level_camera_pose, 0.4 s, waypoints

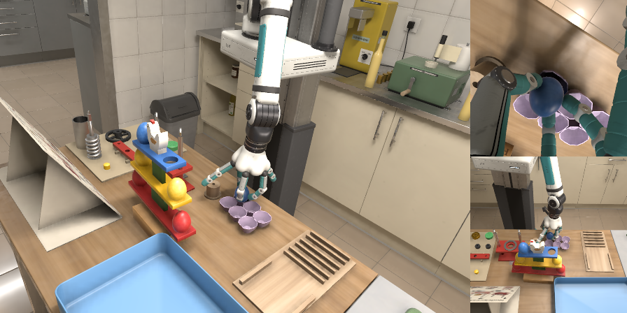R 80 608 808, -9 100 3, 32 6 -94, 36, tips 0 -26 147, 108 -35 133, 15 20 147, -16 22 147, -108 -35 134. Base. Camera 657, 5 52 85, 100 -9 0
R520652452491600503532506406036t500500500i500500500m500500500r500500500l500500500 B500500500

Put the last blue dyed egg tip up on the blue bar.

R515640447489599506520508402021t500511495i491503506m495493496r505492496l509503507
